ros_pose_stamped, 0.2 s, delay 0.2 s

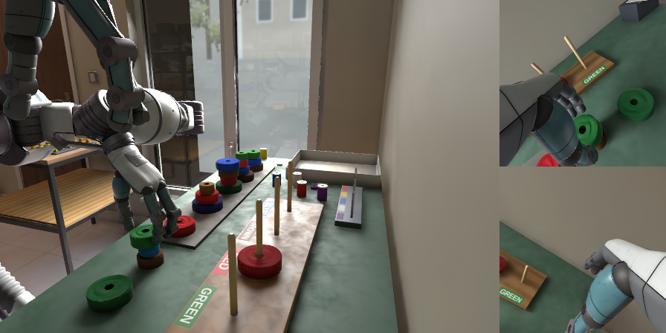R 785 -230 1214, 0 0 -100, 100 0 0, 119, tips 21 -14 152, 30 130 154, 6 130 155. L 645 25 933, 0 -1 -100, -99 16 0, 69, tips 21 -12 153, 30 -100 155, 6 -102 155. Base. Camera 1054 -468 1246, -32 90 -29, 94 33 -1
right_pose: {position: {x: 0.7850, y: -0.2301, z: 1.2138}, orientation: {x: -0.707, y: -0.707, z: 0.000, w: 0.001}}
right_gripper: {position: 0.1190}
right_thumb: {thumb_x: 0.0213, thumb_y: -0.0136, thumb_z: 0.1519}
right_index: {index_x: 0.0299, index_y: 0.1296, index_z: 0.1536}
right_middle: {middle_x: 0.0058, middle_y: 0.1303, middle_z: 0.1545}
left_pose: {position: {x: 0.6454, y: 0.0246, z: 0.9334}, orientation: {x: 0.649, y: -0.761, z: 0.003, w: 0.002}}
left_gripper: {position: 0.0687}
left_thumb: {thumb_x: 0.0213, thumb_y: -0.0118, thumb_z: 0.1530}
left_index: {index_x: 0.0301, index_y: -0.1002, index_z: 0.1546}
left_middle: {middle_x: 0.0059, middle_y: -0.1015, middle_z: 0.1546}
base: {forward: 0.0000, left: 0.0000, turn_left: 0.000}

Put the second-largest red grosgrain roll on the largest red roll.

right_pose: {position: {x: 0.7845, y: -0.2299, z: 1.2142}, orientation: {x: -0.707, y: -0.707, z: 0.000, w: 0.000}}
right_thumb: {thumb_x: 0.0212, thumb_y: -0.0135, thumb_z: 0.1519}
left_pose: {position: {x: 0.6434, y: 0.0901, z: 0.9465}, orientation: {x: 0.665, y: -0.743, z: 0.050, w: 0.055}}
left_gripper: {position: 0.1003}
left_thumb: {thumb_x: 0.0213, thumb_y: 0.0045, thumb_z: 0.1531}
left_index: {index_x: 0.0302, index_y: -0.1192, index_z: 0.1547}
left_middle: {middle_x: 0.0059, middle_y: -0.1189, middle_z: 0.1546}
base: {forward: 0.0001, left: 0.0000, turn_left: 0.000}
